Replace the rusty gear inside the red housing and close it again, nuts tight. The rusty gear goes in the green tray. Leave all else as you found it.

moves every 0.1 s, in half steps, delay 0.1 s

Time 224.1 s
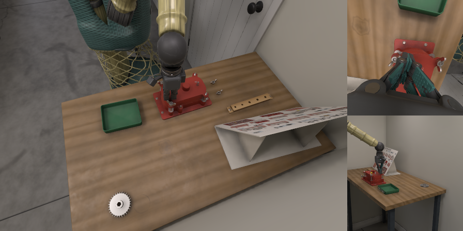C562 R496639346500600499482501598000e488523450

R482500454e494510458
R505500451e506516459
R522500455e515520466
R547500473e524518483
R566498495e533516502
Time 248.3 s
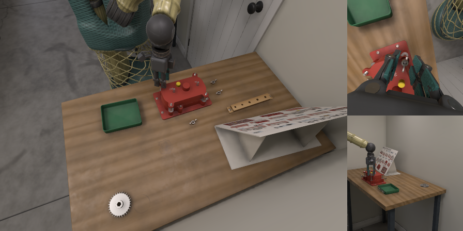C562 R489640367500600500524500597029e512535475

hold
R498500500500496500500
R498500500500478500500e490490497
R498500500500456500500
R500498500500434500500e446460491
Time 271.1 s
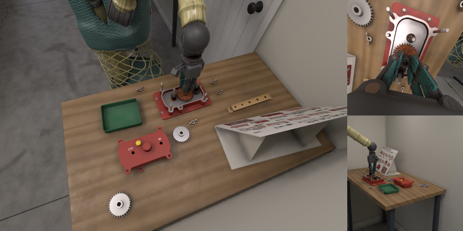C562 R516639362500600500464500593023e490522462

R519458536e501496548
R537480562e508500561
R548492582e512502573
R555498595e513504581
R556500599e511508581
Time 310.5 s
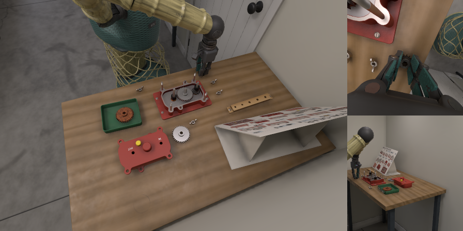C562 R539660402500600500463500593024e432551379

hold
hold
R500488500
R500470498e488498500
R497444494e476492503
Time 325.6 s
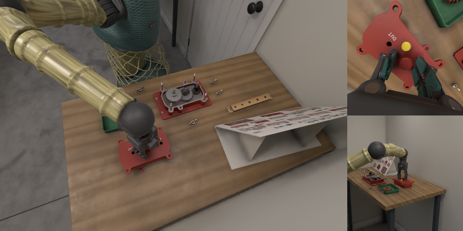C562 R478651297500600500562500579050e381572365

R500498502500500500460
R500498502500500500460
R500498502500500500463
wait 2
R500484502e496502499
R500468502
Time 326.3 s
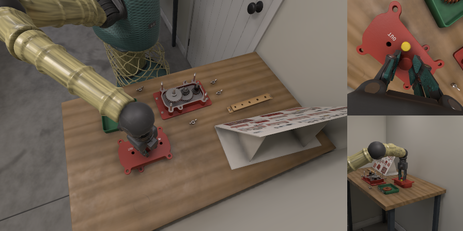C562 R478651297500600500562500578032e380573365

R502436502
R505410507
R513392522e507464521
R524390539e507464521
R534400556
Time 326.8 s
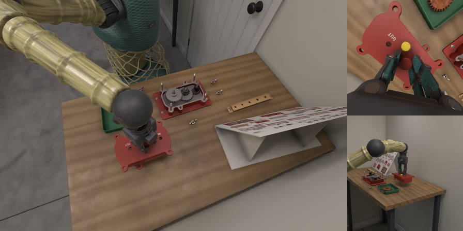C562 R479635298501600500562499578032e381567368

R539416565
R543446577
R548472586e513472518
R555490595e514476516
R558492599e521472517
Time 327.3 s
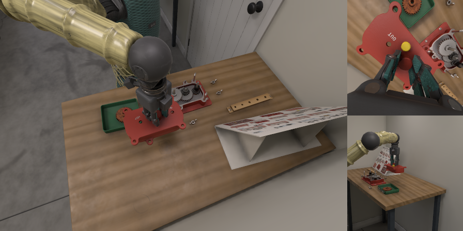C562 R489618317500600500562500578032e383557374

R556494601e525470519
R556494599e529470518
R558496597e533470520
R558496597e537470521
R553496594
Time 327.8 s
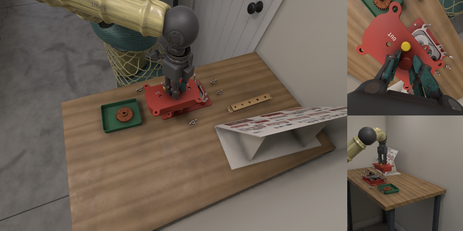C562 R505618342500600499562500578032e390550379

R548496584
R535496564
R524496541
R513494518
Re501506496
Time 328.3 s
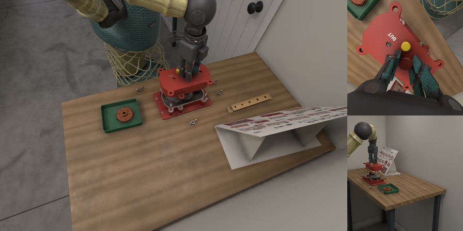C562 R516619362500600499562500578032e399543384

hold
hold
hold
hold
R498494502
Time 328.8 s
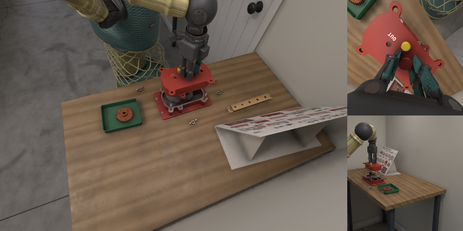C562 R516619362500600500562500578032e399544383

R496494503
hold
hold
hold
R500506502
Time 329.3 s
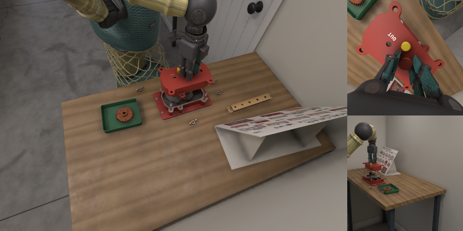C562 R516619362500600500562500578032e398544383

R500520502
R500538502500498502500
R500550500
R500550500500500500500
R500544502e504514485
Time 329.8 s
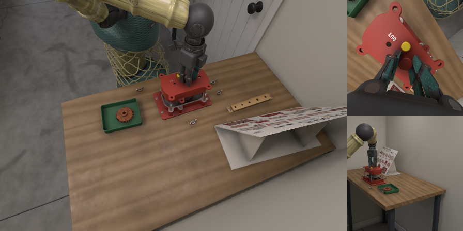C562 R516631362500600500561500579032e400546381

R499532504
R500524502
R501520504
R501520504
R500518502
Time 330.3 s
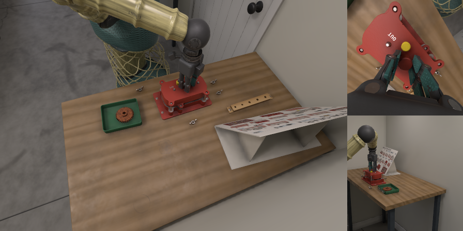C562 R516640362500600500561500579032e401548379

R500514502
R500506502
hold
hold
R500508502500500500518
hold
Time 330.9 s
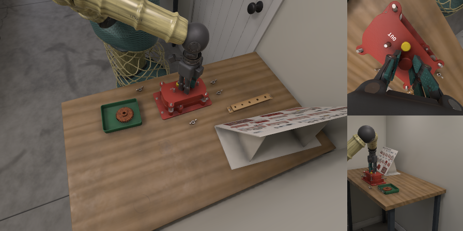C562 R516641362500600500561500579032e402549379

hold
hold
R498502500
hold
hold
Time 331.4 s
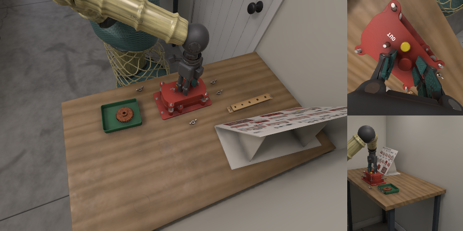C562 R516642362500600500561500579050e402549379

R498490500
R500476500e492500501
R501460496500496500500e492498501
R503458490500492500484e494498501
R504470485500480500500e497506494
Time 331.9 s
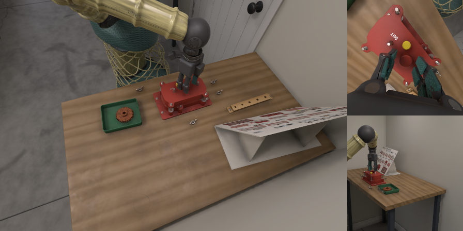C562 R516635361500600500559500581050e401548379

R506486483500470500500e500516486
R509496479500464500500
R508500473500464500500
R508498469500464500500
R508500467500464500500
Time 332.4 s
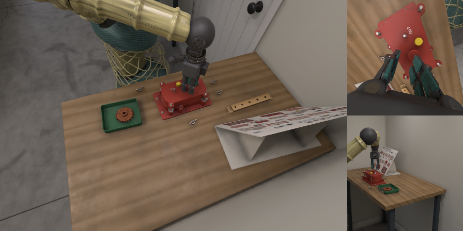C562 R518633354500600500531500595034e401553375

R509500464500464500500e507526481
R511500464498464500500e509526479
R511500462498464500500
R509500464500464500500
R509500464500464500500
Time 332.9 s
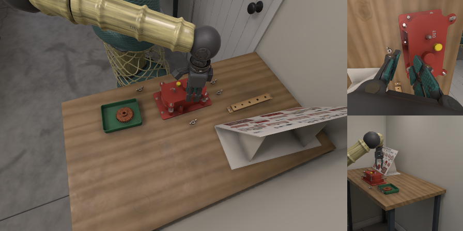C562 R520633345500600500500500600034e404558370

R511500462498464498500
R511500464498464498500
R508500469500464500500e510524484
R508500473500464500500e510522486
R509502475498464500500e511520488
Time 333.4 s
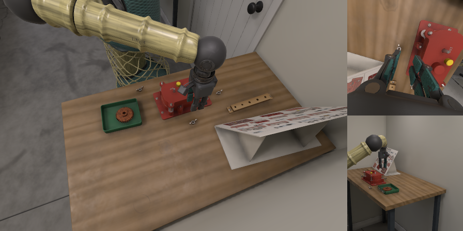C562 R523633336500600500466500594034e407564367

R507504479498466500500
R506512483500468500500
R502538488500480500500
R503562492
R502580498e502528484
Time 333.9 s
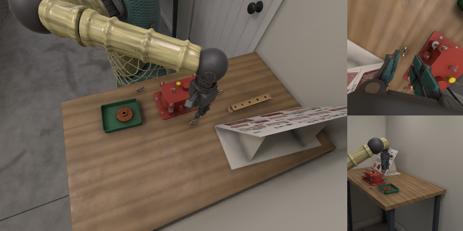C562 R524641330500600500444500583034e409570363

R500582500e500530482
R498564500e500524486
R500538502
R501516504
R500502502
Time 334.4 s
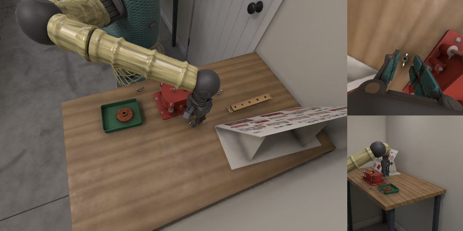C562 R524656330500600500444500583034e410575360

hold
hold
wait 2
R500512502
R502526502
R502532500
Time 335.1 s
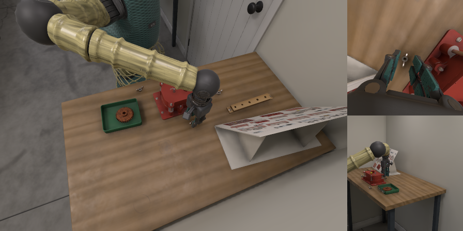C562 R524656330500600500444500583034e410575360

R500528500
R500516502
R500506502
hold
R500498502500500500466
